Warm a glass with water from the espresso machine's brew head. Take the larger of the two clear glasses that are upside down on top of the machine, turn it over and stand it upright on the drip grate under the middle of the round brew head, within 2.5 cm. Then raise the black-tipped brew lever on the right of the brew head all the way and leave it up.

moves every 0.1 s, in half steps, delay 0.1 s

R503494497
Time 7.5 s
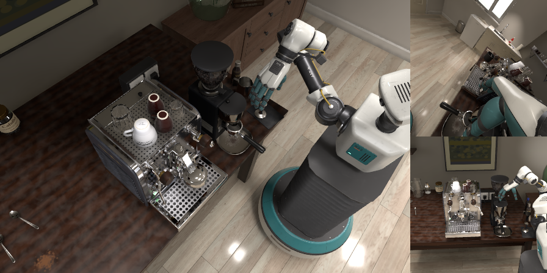C557 R562696418500600500434500425096t515488623i521606624m504606625r487607622l472604602e595697497

R504488499e490502499
R506472500e491486503
R506454500499500501500e491468506
R507442499e511442509
R506440497e525426509
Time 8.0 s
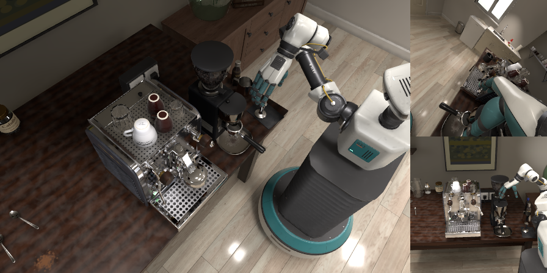C557 R562690418499600499434499425096t515488623i521606624m504606625r487607622l472604602e597693498

R503444494e518432507
R501456493e486460503
R497472491e445498498
R496488493501500499500e448512495
Re473510496
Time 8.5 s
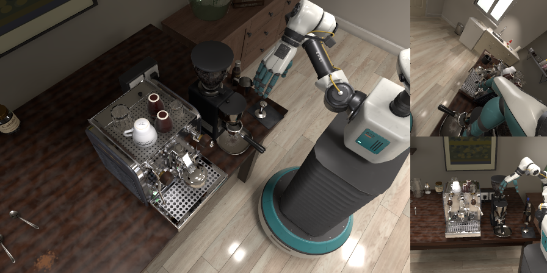C557 R563680418500600499434499425096t515488623i521606624m504606625r487607622l472604602e599678499

hold
hold
hold
R496486499499498507500t500509501i500491501m500491500r500491500l500493504
R487476501496494513500t500512501i500488501m500488500r500488500l500491505
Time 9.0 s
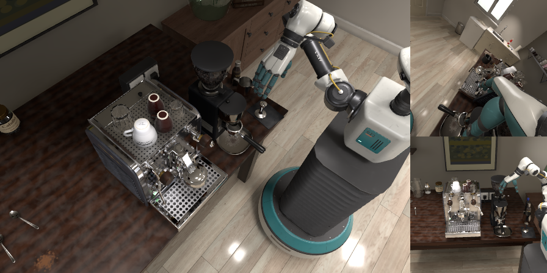C557 R562680418500600500434500425096t515488623i521605624m504606625r487606622l472604602e596679499

R476460507490490521500t500507501i500494501m500488500r500488500l501491504
R463446511487486530500t500505500i500496500m500495500r500495500l501496502
R449430514484482541500t500504500m500501500r500498500
R442420515483480548500t500514501i500492500m500499500
R439416512483482548500t500504500i500499500m500498500e399564434
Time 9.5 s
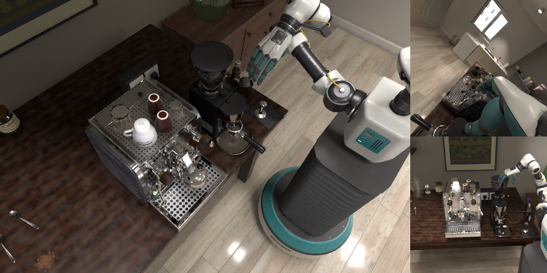C557 R552668421475596488447476419078t515501624i521593626m504595625r488594622l473595607e586688496

R438420505484484547500t500512500i500495500m500494500l500499500e428538444
R436424501487488544500t500494499i500502500m500499500e452520457
R441432499488490540500e455518454
R446442494491494531500e434520422
R452452488494496525500e427518403
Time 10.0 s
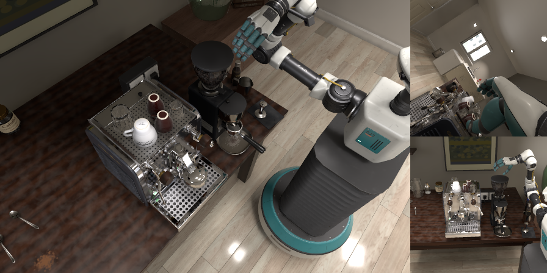C557 R536651422446580472469451419072t515505624i521591626m504591625r488593622l473594607e568698483

R453456481496496521500e437508402
R449458477496498521500e449500399
R444460471497500520500e456494392
R439464467500502517500e463488388
R435468460503504514500e473480387
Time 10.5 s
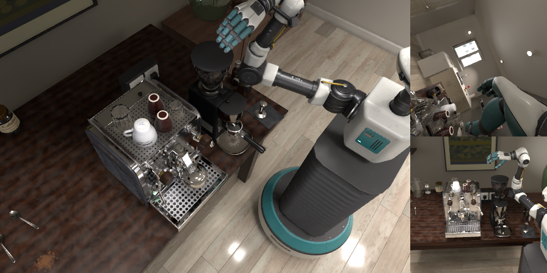C557 R521640418433566466482442421076t515502624i521592626m504592625r488593622l473594607e552700456

R433474454506506509500e483476388
R428484447508510506500
R420494439514514503500
R411510433521516502500
R404524428530520502500
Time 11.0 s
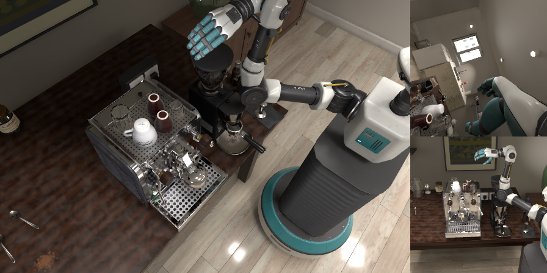C557 R502636406427563474482445418076t515502624i521592626m504592625r488593622l473594607e549693425

R402538428535524502500
R404550428541526502500
R406560433544526502500
R410570440547524505500
R411580450548520506500
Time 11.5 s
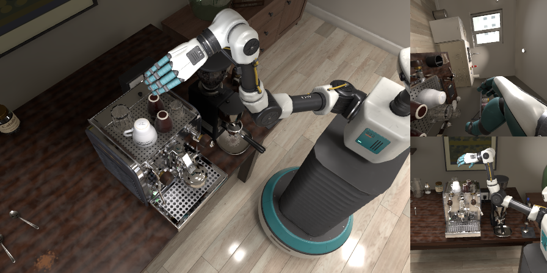C557 R475648387426566512464476410076t515502624i521592626m504592625r488593622l473594607e554688400

R414588464544516507500
R424590482535512507500
R439582504
R456566518506502503500
R473542521
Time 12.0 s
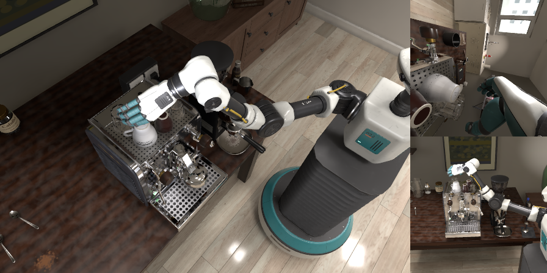C557 R455670382426556538455500411076t515502624i521592626m504592625r488593622l473594607e556693393

R489520514
R497506506
hold
hold
hold
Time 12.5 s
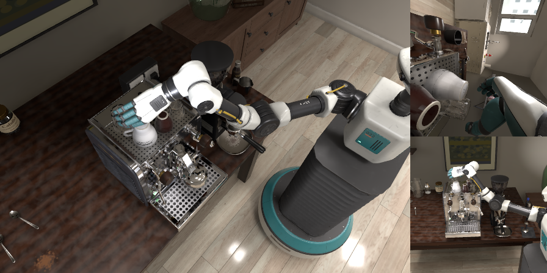C557 R452674384426555538455500411076t515502624i521592626m504592625r488593622l473594607e555698396

hold
hold
R506496500
R508494500
hold
R507494501
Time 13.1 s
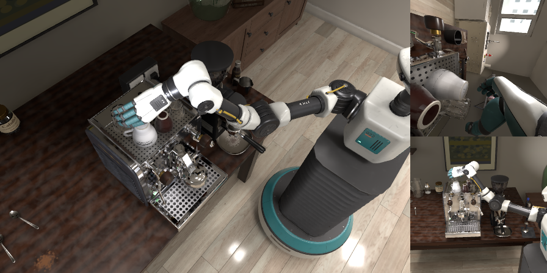C557 R453674384426555538455500411076t515502624i521592626m504592625r488593622l473594607e554698396

hold
hold
R493508507t500501500i500499500m500499500r500498500l500500501
R483520511
R476530515r500499500
R477530514
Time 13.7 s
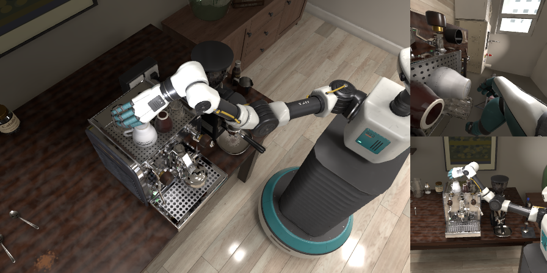C557 R451676385426556538455500411075t515502624i521591626m504592625r488592622l473594607e554699397

R477528514
R480526514
R482524513
R484520510
R493510507
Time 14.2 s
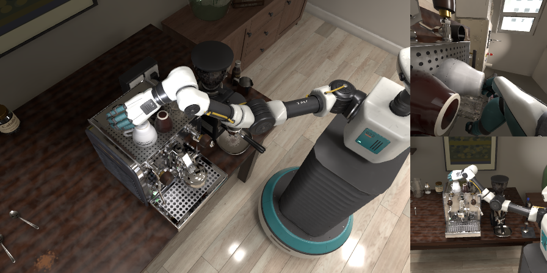C557 R443685389426556538455500411074t515502624i521591626m504591625r488592622l473592608e553701401

hold
hold
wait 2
Rt500507500i500496500m500494500r500494500l500494501
Rt500513500i500490500m500488500r500488500l500487501
Rt500513500i500490500m500488500r500488500
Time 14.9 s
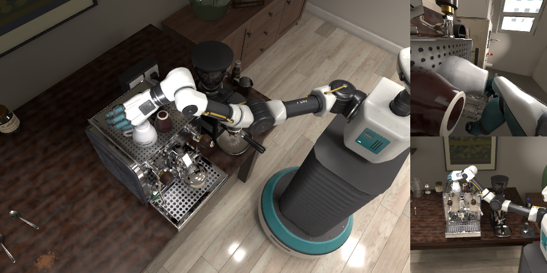C557 R442686390426556538455500411072t515504624i521590626m504590625r488591622l473590609e552701401

Rt500505500i500490500m500495500r500495500
Rt500506500i500498500r500497500l499501499
Rt501524497i500491499m500494499
Rt503541490i499483497m500490497
Rt504544487i499478496m500487497l500501500
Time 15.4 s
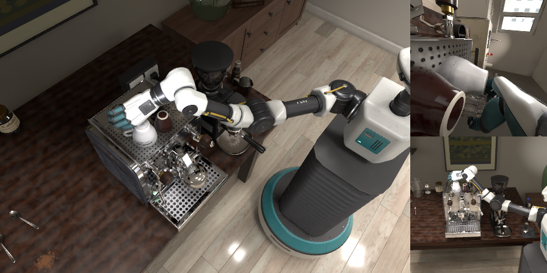C557 R442686390426556538455500411055t515513624i521583626m504583626r488579622l472580609e552701401

Rt504543486i499474495m501483496r500494499l500498500
Rm501482496
Rt503539488i500475496
Rt503536490i500477497m501484497
Rt502531492i499481497m500486497r501496500
R504494501t502525495i499485498m500488498r500497500
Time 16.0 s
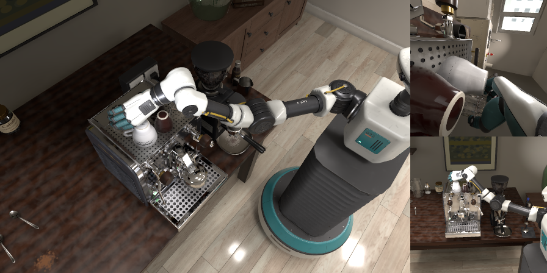C557 R442686389426556538455500411054t515515625i522583626m504583625r487578621l472578609e552701401

R504480501t501523496i499486499m500489498
R504462501500500503500t501521496i500487499m501490498
R506434500503498511500t500521496i500488499
R511414497508494520500t500523495i499487498
R520404489511492526500t500530494i499483498m500489498r501497499
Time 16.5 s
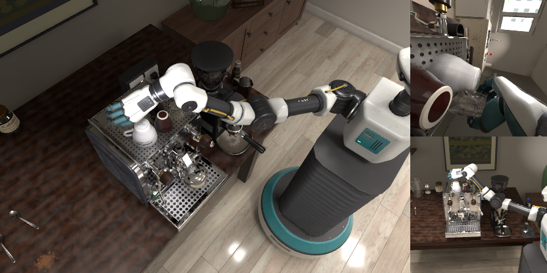C557 R442680390424553538455500411054t516513624i521583626m504582626r487577622l472578609e553695401

R531412475511492523500t500534491i499481497m500487497r501496499
R557440444506496514500t501536491i499480497
R583472416500502503500r500497500
R596496398499504496500t500535491
R597496396497506494500t500534492i500482498
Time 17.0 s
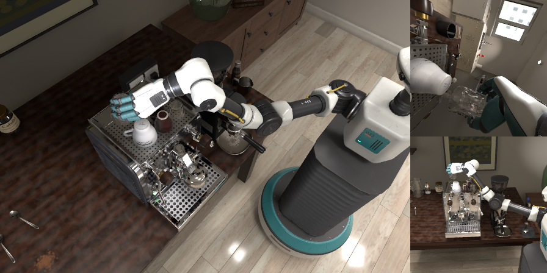C557 R452663379416540537459499409054t516513624i521582625m504582625r487576621l472578609e556696393

R598496398497506494500t500532493i500483498m501488498
R600496399496506493500t499530493m501489498
R598502400497504491500t499528494i499484498
R594512402497506491500t499527494i499485498
R588538410496508490500t499527495m500490498
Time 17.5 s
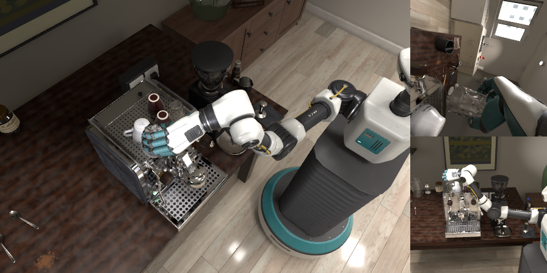C557 R476663353420545539455499410054t515513624i521582625m504582626r487576622l472578609e568701375

R580564421493510487500t499526495i499486499
R564590443493508487500
R546602461494508489500
R526610480496506493500t500528494i499485498
R511606494t500530494i499484498m501489498
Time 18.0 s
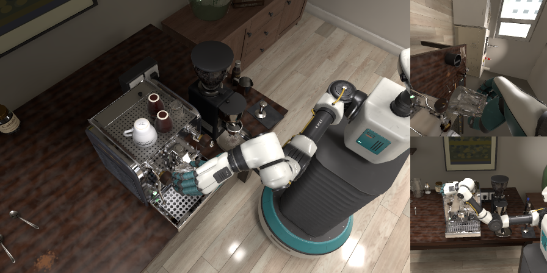C557 R494682335428555542449500414054t515513624i521582626m504582626r487576622l472578609e579714364

R503606503
R500604503t500531493i500483498
R499602504
R499604504
R499600504
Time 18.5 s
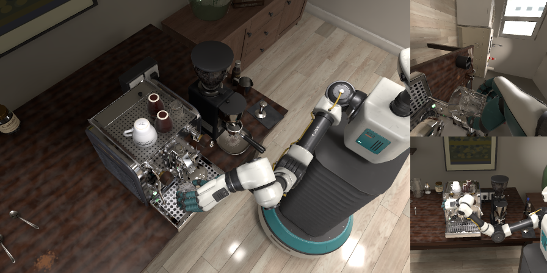C557 R495708335429556543448499414054t515513624i521582626m504582626r487576622l472578609e583737367

R499592504
R501570504
R501544504
R501518501500500500500t500530494i499484498r501497499
R503504500
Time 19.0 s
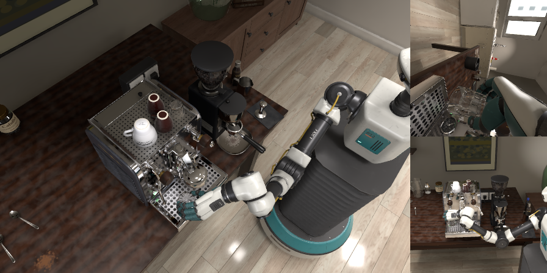C557 R494731336429556543448499414054t515513624i522582626m504582626r487576622l472578609e588751374

hold
hold
hold
R503496500t501529494i499485498r501498500
R503510500e496512499
R501530499501500499500e494534497
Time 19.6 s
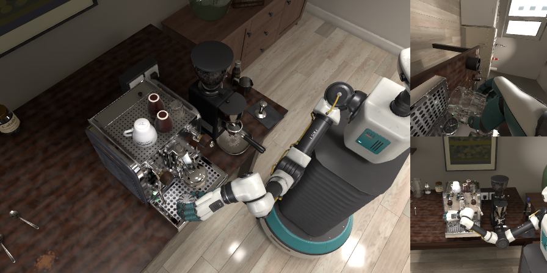C557 R494733336429556543448500414054t515513624i522582626m504582626r488577621l472578609e588752374

R501550499e494554494
R501548499e493558493
R503540500e493556493
R506524503499500501500e490550490
R506504503e492530491
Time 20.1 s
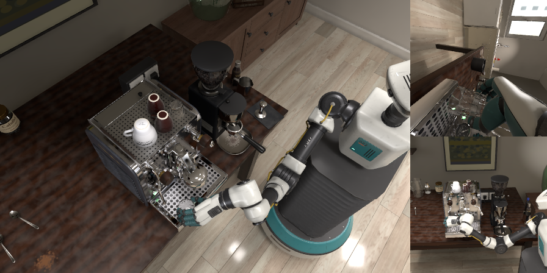C557 R494745335430556543448501414054t515513624i522582626m504582626r488577622l472578609e587764373

R506492503499500501500
hold
R506496500
hold
hold
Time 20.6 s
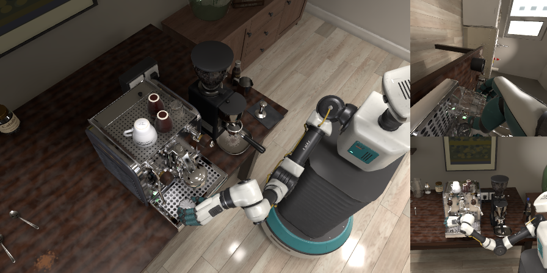C557 R494745336429556542448499414054t515513624i522582626m504582626r488577622l472578609e586768371

R496504504
R490514510501500501500
R484524515
R484526515
R490522513
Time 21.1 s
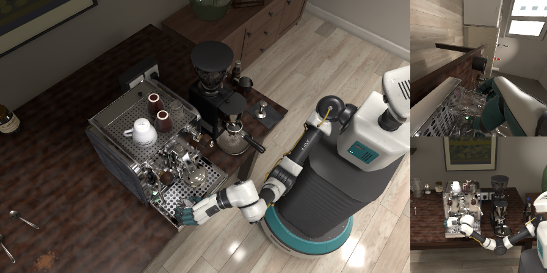C557 R491750338429556543448500414054t515513624i522582626m504582626r488577622l472578609e585769374

R497518506
R503508500
hold
R503502500
Rt503529494i499485498
R503502500501500499500t503526495i499486499m500490498
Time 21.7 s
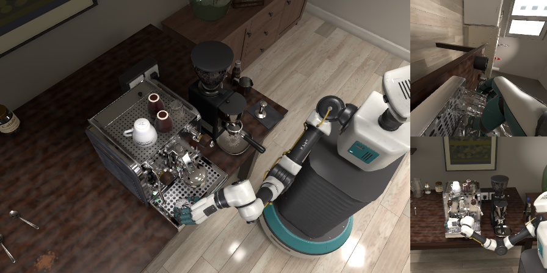C557 R490753339429556543448500414054t515513624i521582626m504582626r488577622l472578609e585772376

Rt501512499i499494500m500495499r500499500
R503500500503500500500t500499500i500501500m500501500r500501500
R503500500501500501500t500497500i500502500m500503500r500503500l500503500
R503500500501500501500t500496500i501504500m500505500r500505500l500505500
R503502500506500509500t501487500i501513500m500513500r500515500l500512499
R504506499510500518500t501484500i500516500m500513500r500517500l501515497
R506516500517502528500t500489500i500509500r500514500
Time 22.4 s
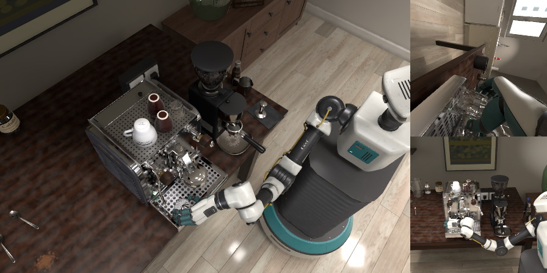C557 R490754339427551545448500414074t515503625i522592626m504592626r488588622l472587609e585772376

R504522501522504534500
R503526500524502538500t500501500
R503526497524502538500
R504528499525502540500
R503526500525502540500
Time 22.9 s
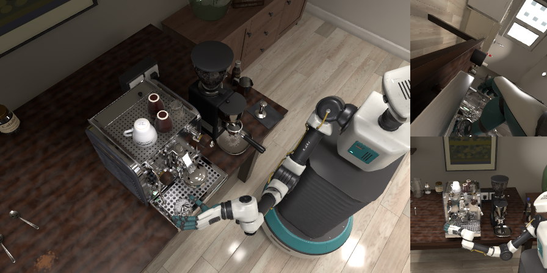C557 R490759339417518553446500416086t515496625i521597626m504598626r488598622l473596606e593781381

R503524500522500534500
R500516500517500526500
R501508501510500516500
hold
R503496500
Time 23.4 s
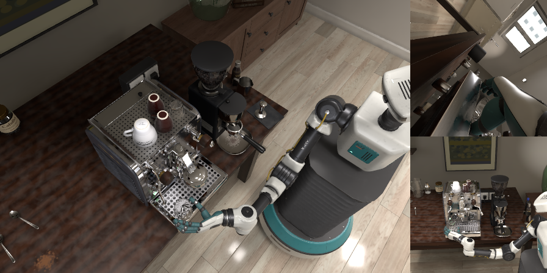C557 R490763339417492554445500416086t515496625i521597626m504598626r488598622l473596606e595786387

hold
R503496500
hold
Rt500507500i500494500m500492500r500493500l499488503
Rt500511500i500490500m500489500r500489500
Rt500510500i500491500m500489500r500489500
Rt500510500i500491500r500490500
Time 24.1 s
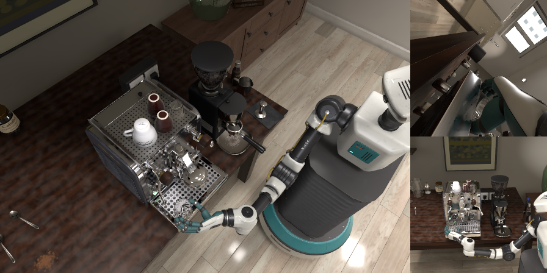C557 R490763339417491554445500416074t515502625i521592626m504591626r488592622l472586609e595787388

Rt500503500i500498500m500495500r500495500
Rt500501500i500501500m500499500l500501500
Rt501518499i499493500m500495499
Rt502536494i499483499m500491498
Rt503544489i499478497m500488497r500494499
Rt503542490m500487498r500493499
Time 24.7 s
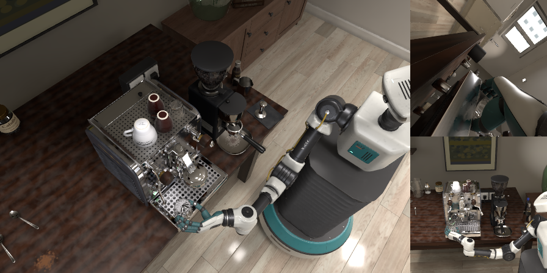C557 R490763339417491554445500416062t515509625i521587626m504586625r488584622l472585609e595787388

Rt503542489i500475497m501484497l500497500
Rt503539490i500476497
Rt502535492i500480498m501486498
Rt502529495i500483499m500488499r500495500
Rt501524496i500486499m500490499
R501496501t501521497i500489499m500491499r500496500
Rt501518498i500490500m500492499r500497500
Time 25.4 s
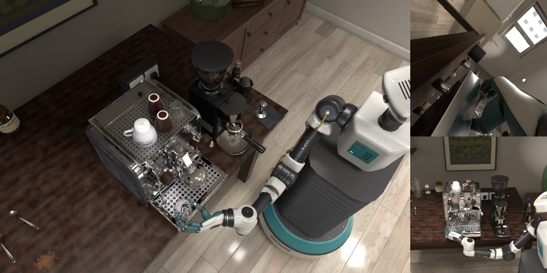C557 R490763339416491554446500416062t515509625i521587625m504585625r487583622l472582609e595787388

R501496501
Rt501520498
Rt501524497i500488499m500491498
Rt502529495i500485499m500490498r500496499
R503484500
R507470499
R523456489492500500500t500528496
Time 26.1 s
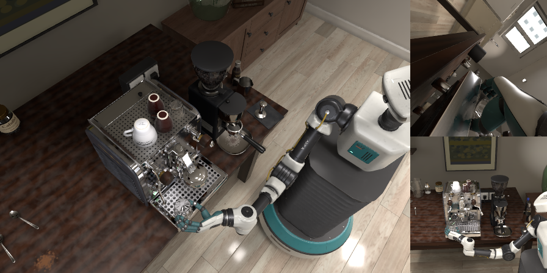C557 R490762339417491554445500416062t517509624i521586625m504585625r487582621l472582609e595786388

R541454476477498500500t499526496i500486499m501491499
R561456465460496502500t498525496i500487499
R572464460446494502500t498524497
R567472465436496507500t498523497i500488500m500492499
R551478481432498514500
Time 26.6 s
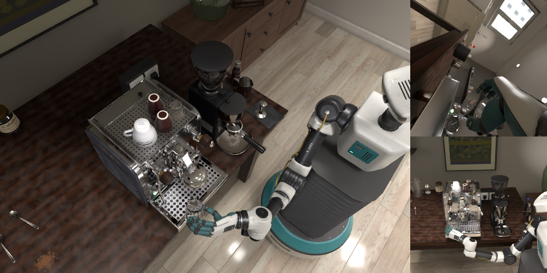C557 R502753331415507552448474418062t516509624i521586625m504585625r487582621l472582609e602786381

R533484496431502518500t498522498i499489500
R524488502429504519500t498524497i499488499r501497500
R520488503429508519500t498526496i500487499m500491499
R521490502431510518500t498529496i500486499r501496500
R521488504431512518500
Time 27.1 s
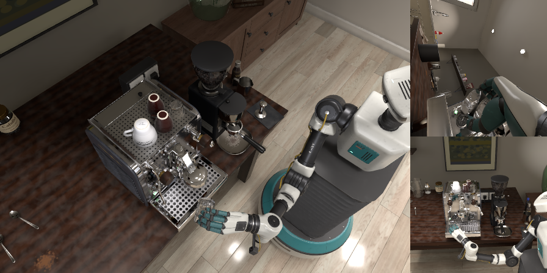C557 R509751330414525545454425453062t515508624i521586625m504584625r488582621l472582609e607787380

R520488506432514519500t499528496i500487499
R517488509431514521500
R518490510432516522500
R517490511433516526500
R515490513435516528500t499527496i499488499r500497500
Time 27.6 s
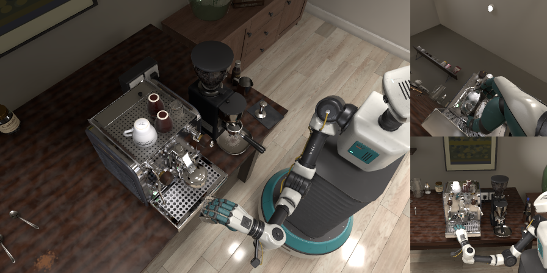C557 R514750332414534537468406512062t515508624i521586625m504584625r488582621l472582609e606783375

R511490517436516529500
R510492518438516531500
R510492521437514533500t500526497i500488500m501492499
R510492521437512533500
R510492521437510533500
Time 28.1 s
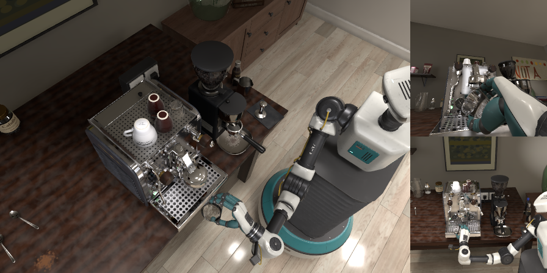C557 R516749335410530531494420560062t514508624i521586625m504584625r488582622l472582609e602777371

R508492520436510535500t500527496
R507494521435508533500t501529496i500486499m500491499
R504492524436506532500t501530495
R491496531440506531500
R474502539449508528500t501529495
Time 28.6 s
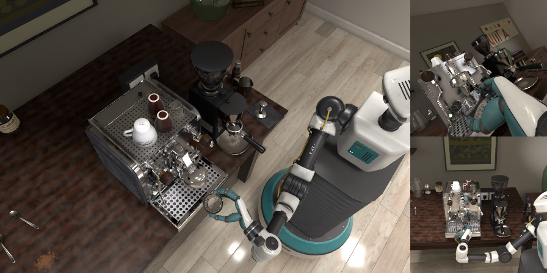C557 R516748341404516524519472594062t514509624i521586626m504585625r488582622l472582609e599773368

R469506539462508521500
R476504529476506513500t502527496i500487499
R487500515487504507500
Rt502525497i500488500
Rt501524497m500491499
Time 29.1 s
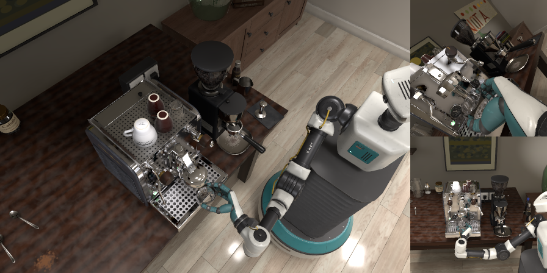C557 R510750348404509526526500597062t514509624i521586625m504585625r488583622l472582609e594772369

Rm500492499
Rt501525497m500491499
Rt502526497i500487499
hold
R496496507t502528496i500486499
R487498515
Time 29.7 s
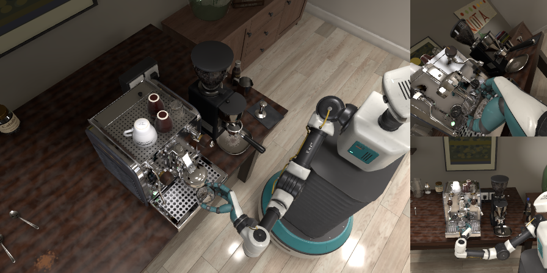C557 R510749348404509526526500597062t514509624i521586626m504585626r488582622l472582609e594772369

R476500527
R466502534
R464504532
R473508527
R487512515
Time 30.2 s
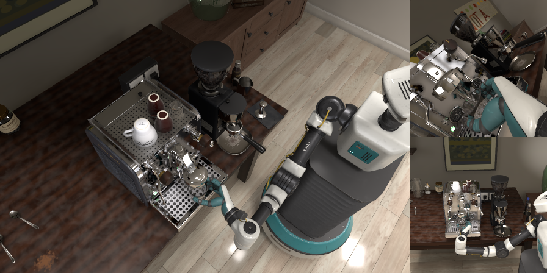C557 R502751355404509526526500597062t514509624i521586626m504585626r488582622l472582609e590773373

R497510506
R503506500
R503502500
hold
hold
Rt501525497i499488500m500492499
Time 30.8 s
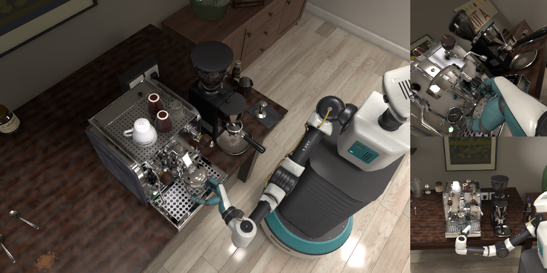C557 R501753357404508526526500597062t515508624i522586626m504584626r488582622l472582609e589774375

R503498500500498500500t500511500i499495500m500496500r500498500
R504498501t500499500i500501500m500501500r500501500
R506498500500496500500t500497500i500502500m500503500r500503500l500503500
R511496497t500496500i500505500m500505500r500505500
R521492496t499487500i500513500m500512500r500514500l501512498
R537486495497496500500t500481498i500518498m500519500r500521500l500517494
